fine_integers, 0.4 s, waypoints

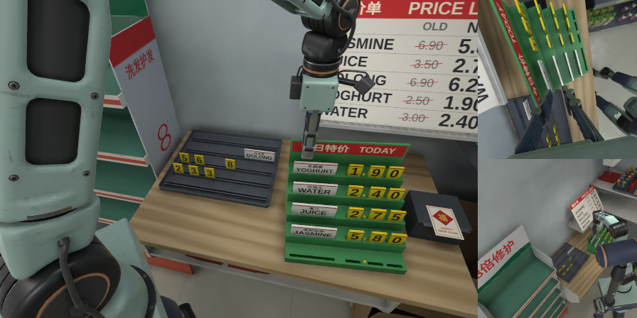R 515 82 269, 1 0 -100, -68 -73 -1, 26. Base. Camera 155 -230 658, 36 64 -68, 85 -53 -5
51469,8159,26870,-29174,11464,-177,2602,0,0,0

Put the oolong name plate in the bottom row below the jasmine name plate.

51163,20468,24917,-28983,11856,-137,2600,-2,-1,0
